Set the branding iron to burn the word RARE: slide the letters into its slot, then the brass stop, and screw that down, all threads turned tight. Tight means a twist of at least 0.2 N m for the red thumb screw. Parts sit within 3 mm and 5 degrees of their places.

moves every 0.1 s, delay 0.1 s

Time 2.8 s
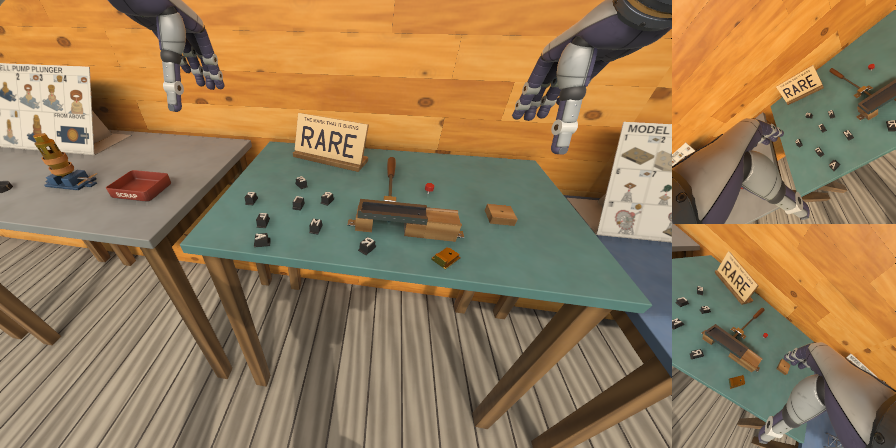C539 R567534342500600500513500599096t515488623i521606624m504606625r487607622l472604602e622525272 L450528361500600500486500401096t515512623i521394624m504394625r487393622l472396602e391528297 E508539

hold
B500500496
B500500484
B500500468
B500500453
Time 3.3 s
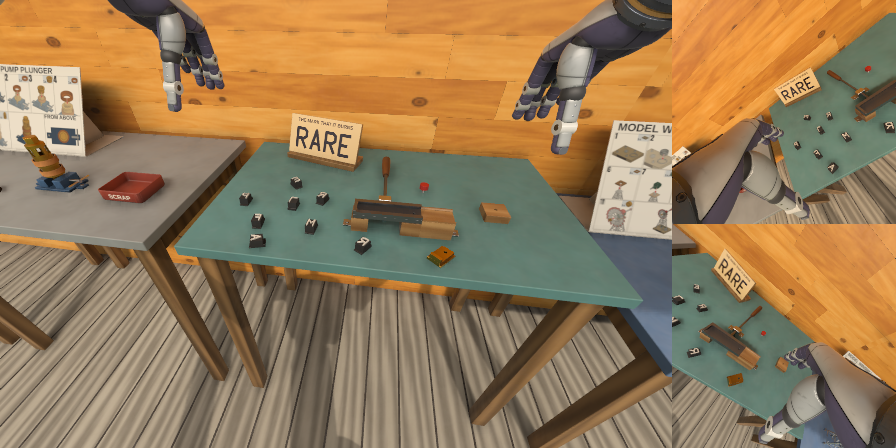C539 R567534342500600500513500599096t515488623i521606624m504606625r487607622l472604602e623525272 L450529361500600500486500401096t515512623i521394624m504394625r487393622l472396602e391528297 E508539

B500500441
B500500433
B500500429
B500500428
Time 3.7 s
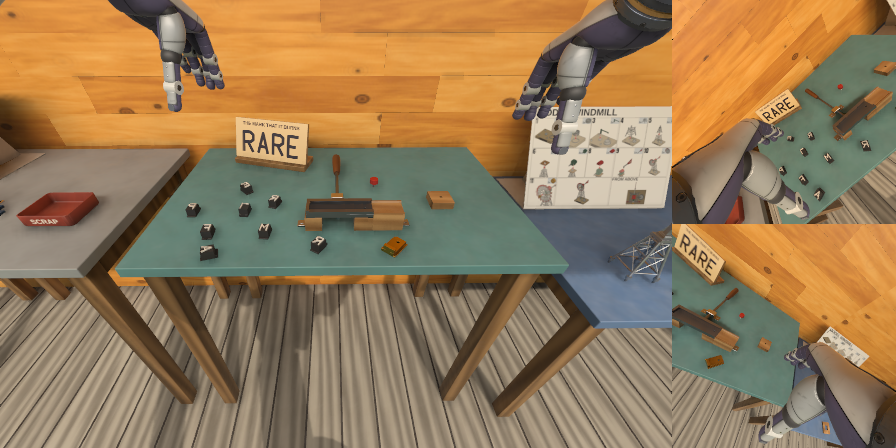C539 R567534342500600500513500599096t515488623i521606624m504606625r487607622l472604602e621525276 L450528361500600500486500401096t515512623i521394624m504394625r487393622l472396602e389528294 E508539

B500500432
B500500439
B500500450
B500500463
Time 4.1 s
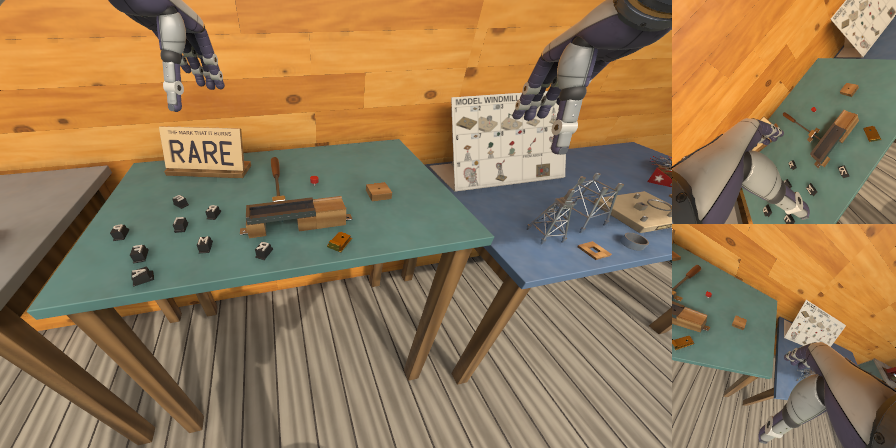C539 R567534342500600500513500599096t515488623i521606624m504606625r487607622l472604602e621525275 L450528361500600500486500401096t515512623i521394624m504394625r487393622l472396602e389528295 E508539

B500500479
hold
hold
hold
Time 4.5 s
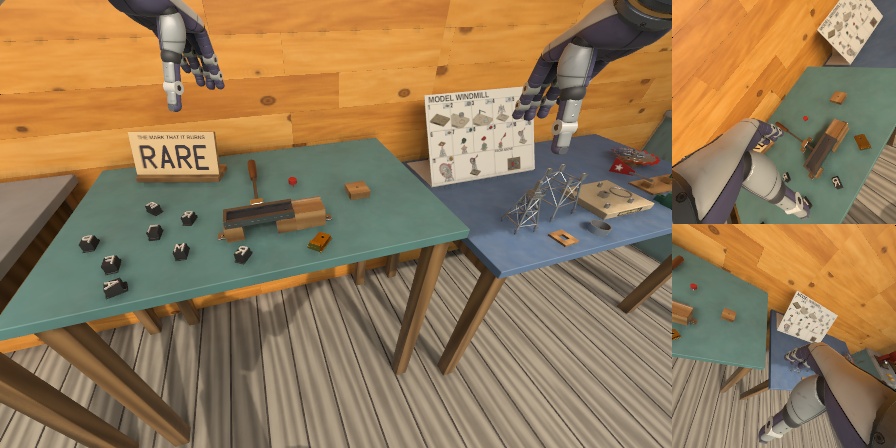C539 R567534342500600500513500599096t515488623i521606624m504606625r487607622l472604602e622526272 L450528361500600500486500401096t515512623i521394624m504394625r487393622l472396602e391528297 E508539

hold
hold
hold
Lr500501500
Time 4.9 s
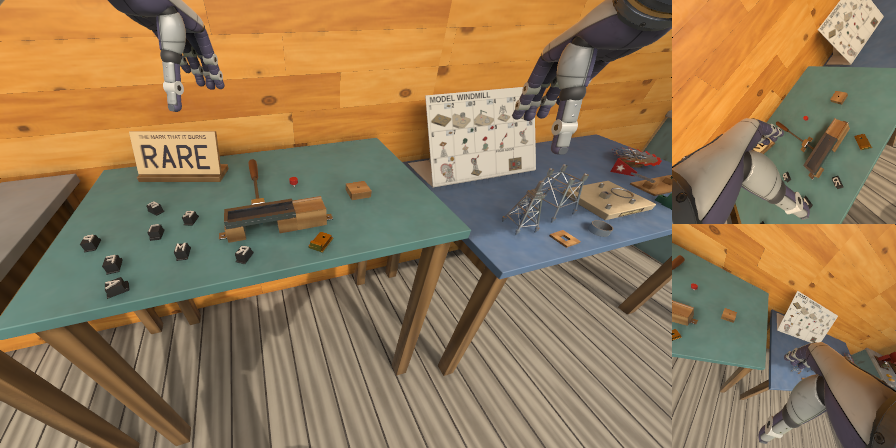C539 R567534342500600500513500599096t515488623i521606624m504606625r487607622l472604602e622525273 L450528361500600500486500401096t515512623i521394624m504394625r487393622l472396602e391528297 E508539

Li501500500m501500500r500518501l500505503
Li502500500r500547490l503533506
Li502500500m502500500r502563461l507560489
Lr503545449l507558460
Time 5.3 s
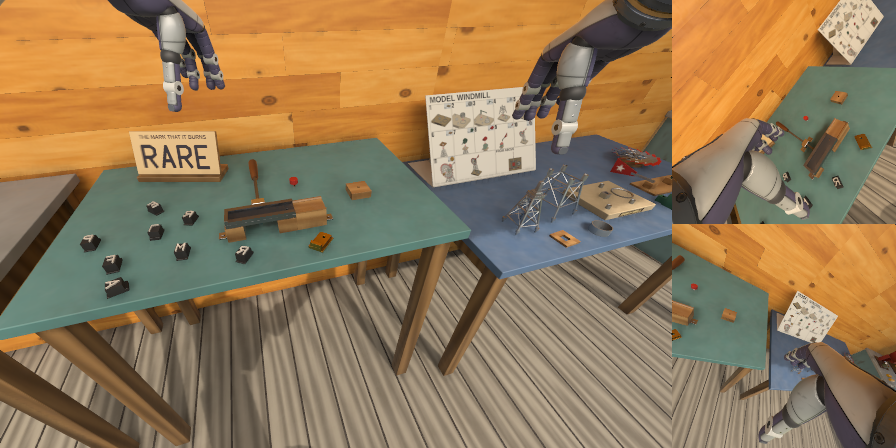C539 R567534342500600500513500599096t515488623i521606624m504606625r487607622l472604602e622525272 L450528361500600500486500401096t515512623i522395624m505394625r487427618l474416609e391528297 E508539

Lr502519460l502531454
Lr501503483l501506469
Lr500501496l501499491
L499500500500499500500t500496501i501506501m500505500r500500495l501499496
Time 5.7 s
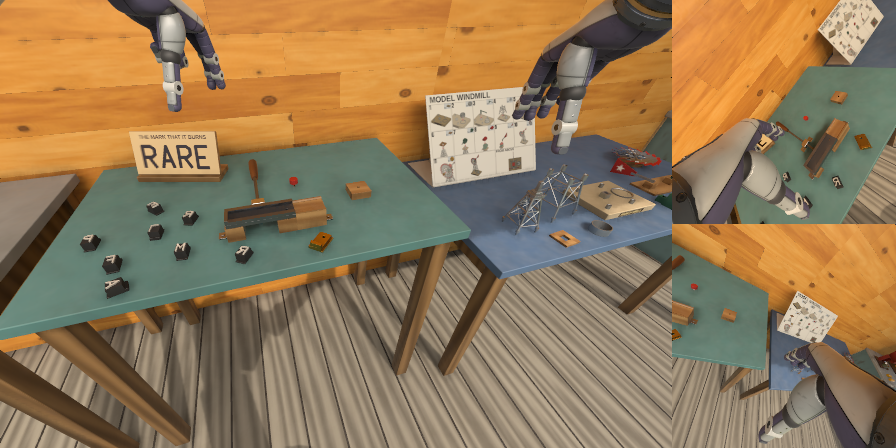C539 R567534342500600500513500599096t515488623i521606624m504606625r487607622l472604602e622525272 L450528361500600500486500401096t515512623i523394624m506394625r490460571l478461562e391528297 E508539

L495504503500494500500t500488501i501515501m500512500
L488510507500488500500t500489501i500514501m500512500
L476522515500483500500t500487500i500511500m500512500
L464532522500480500500t500488500i500511500m500512500
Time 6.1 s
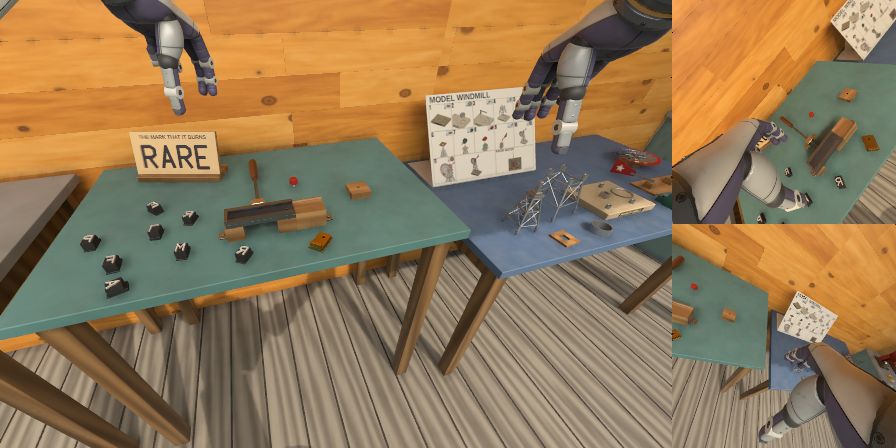C539 R567534342500600500513500599096t515488623i521606624m504606625r487607622l472604602e622525273 L446531363500600500498500400079t515501624i524409626m506405625r490460567l479461560e390528297 E508539

L457538527500480500500t500487500i500510500m500512500
L455540528500481500500t500495500i500501500m500502500
L456540527500482500500t500485499i499506499m500506499r500499498l500500498e489514493
L456540527500482500500t500499500i500501500m500501500r500500499l500501500
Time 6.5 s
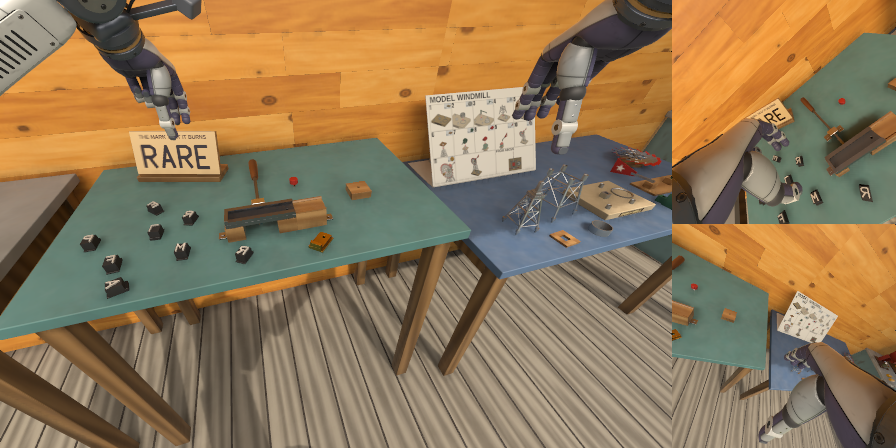C539 R567534342500600500513500599096t515488623i521606624m504606625r487607622l472604602e622525272 L429547374500600500526500403058t515489624i524417626m506416625r490460566l479461560e386535295 E508539

L456540526500483501500t500488499i500508499m500508499r500500498l500500499
L457541526500484501500t500503500i501500500m500502500r500500501l500500501
L456542527501484500500t500503500i500499500
L456542527501483500500
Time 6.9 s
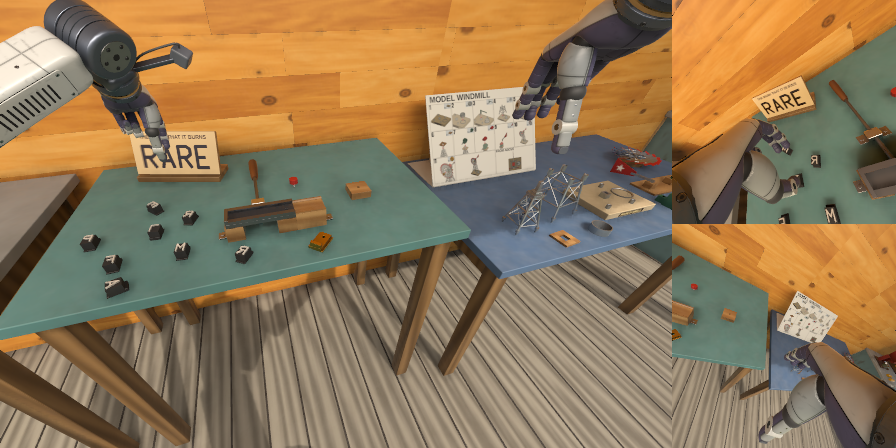C539 R567534342500600500513500599096t515488623i521606624m504606625r487607622l472604602e622525272 L410564385500600499548499412045t515482624i524422625m506421625r490460565l479461559e383541294 E508539

L457543526500483501500
L459543526500483501500
L460544525501482500500e512509515
L463543524501483500500
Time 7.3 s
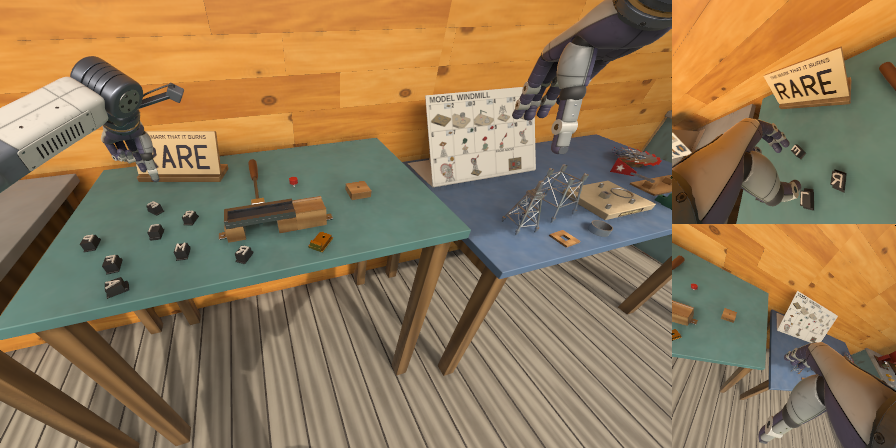C539 R567534342500600500513500599096t515488623i521606624m504606625r487607622l472604602e622525273 L392582395500600499568499427051t515486624i524420625m506421625r490460566l478461560e385547298 E508539

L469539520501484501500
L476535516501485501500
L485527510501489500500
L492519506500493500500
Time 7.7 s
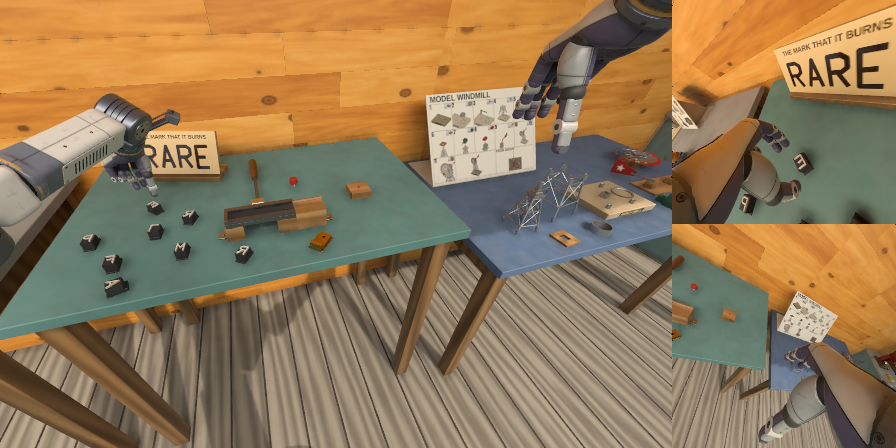C539 R567534342500600500513500599096t515488623i521606624m504606625r487607622l472604602e622525272 L379599403500600500584500445051t515486624i524420625m506420625r490460566l478461560e393553306 E508539

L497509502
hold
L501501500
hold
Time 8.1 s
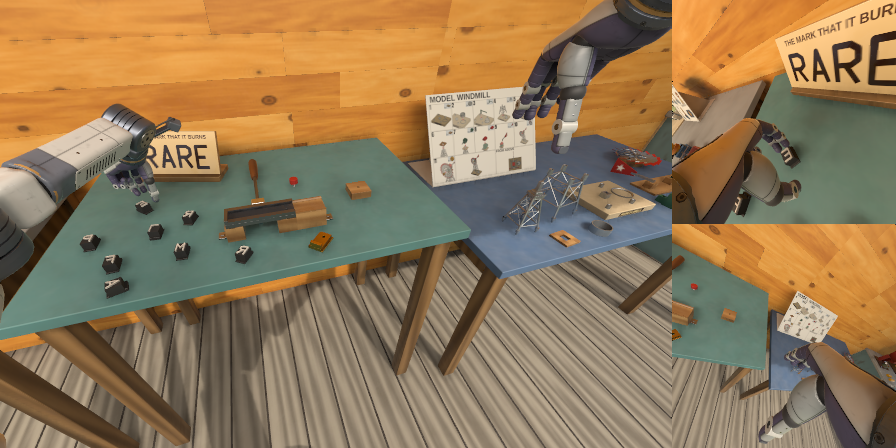C539 R567534342500600500513500599096t515488623i521606624m504606625r487607622l472604602e622525273 L378601404500600500585500448051t515486624i524420625m506420625r490460566l478461560e395554307 E508539

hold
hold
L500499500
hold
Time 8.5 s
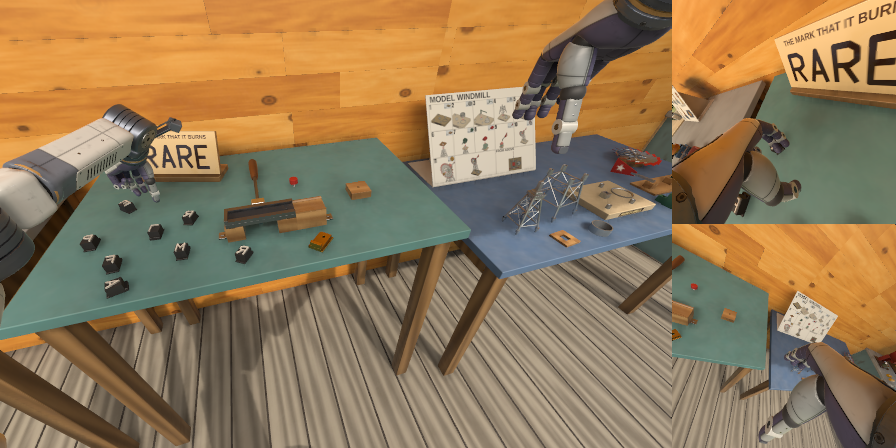C539 R567534342500600500513500599096t515488623i521606624m504606625r487607622l472604602e622525272 L378601404500600500585500448051t515486624i524420625m506420625r490460566l478461560e395554307 E508539

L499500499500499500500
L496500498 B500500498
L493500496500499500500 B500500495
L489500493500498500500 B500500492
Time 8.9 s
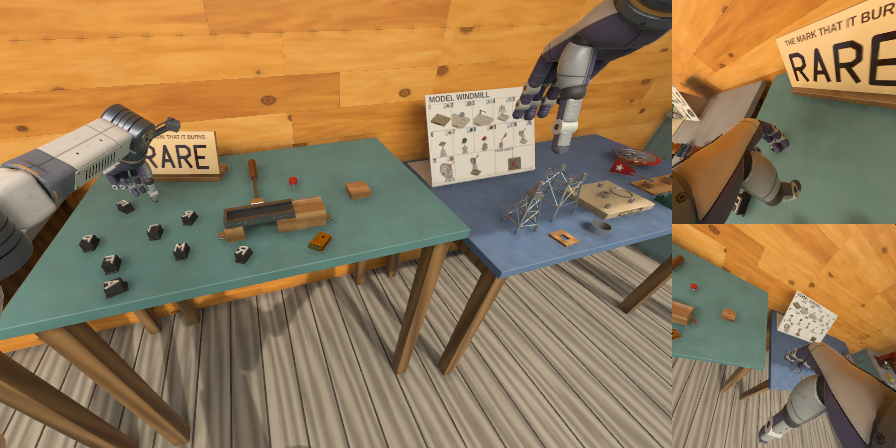C539 R567534342500600500513500599096t515488623i521606624m504606625r487607622l472604602e622525273 L377601403500600500586500448051t515486624i524420625m506420625r490460566l478461560e394554307 E508539

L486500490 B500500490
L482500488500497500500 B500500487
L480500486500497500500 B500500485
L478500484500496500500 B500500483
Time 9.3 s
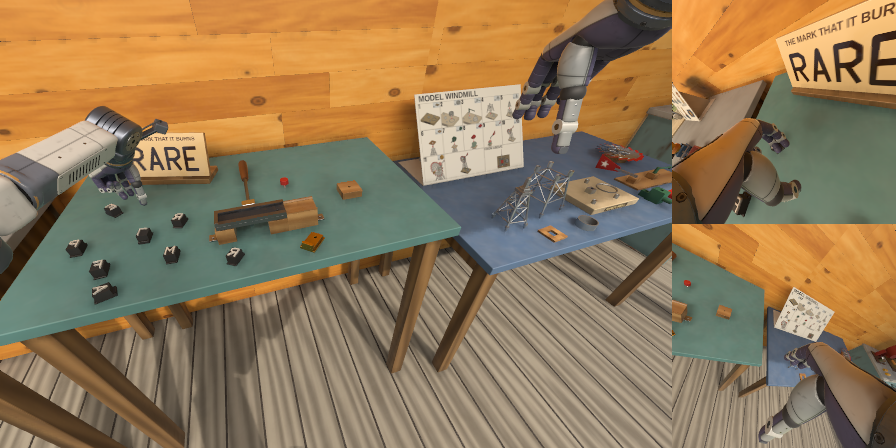C539 R567534342500600500513500599096t515488623i521606624m504606625r487607622l472604602e622525273 L371601399500600500587500451051t515486624i524420625m506420625r490460566l478461560e390554303 E508539

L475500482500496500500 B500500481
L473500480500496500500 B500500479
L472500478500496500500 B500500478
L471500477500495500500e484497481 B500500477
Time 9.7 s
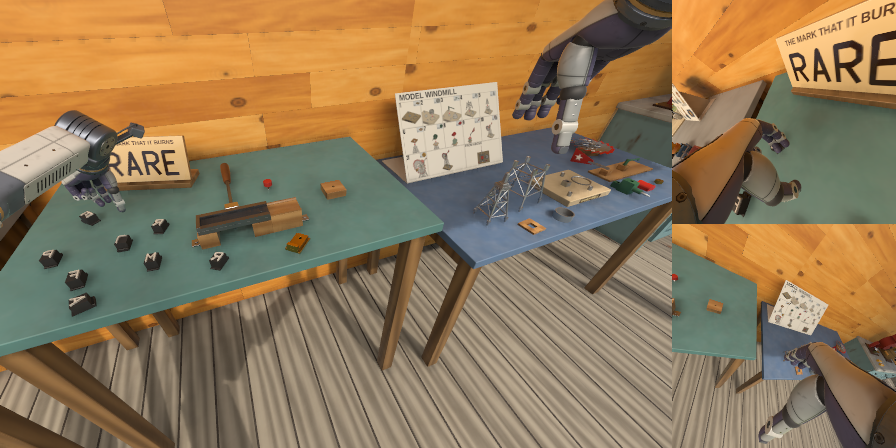C539 R567534342500600500513500599096t515488623i521606624m504606625r487607622l472604602e622525273 L361601391500600500590500456051t515486624i524420625m506420625r490460566l478461560e384555296 E508539

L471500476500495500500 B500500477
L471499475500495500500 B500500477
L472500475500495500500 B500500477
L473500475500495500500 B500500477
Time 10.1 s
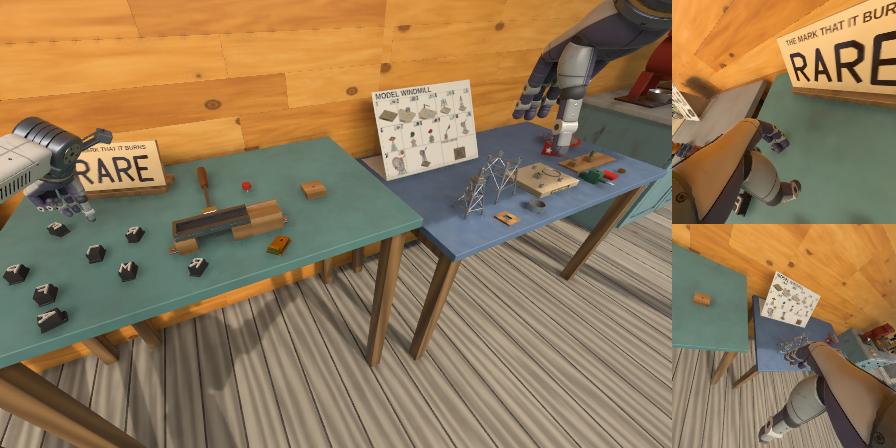C539 R567534342500600500513500599096t515488623i521606624m504606625r487607622l472604602e622525274 L348601381500600500593500463051t515486624i524420625m506420625r490460566l478461560e377554288 E508539

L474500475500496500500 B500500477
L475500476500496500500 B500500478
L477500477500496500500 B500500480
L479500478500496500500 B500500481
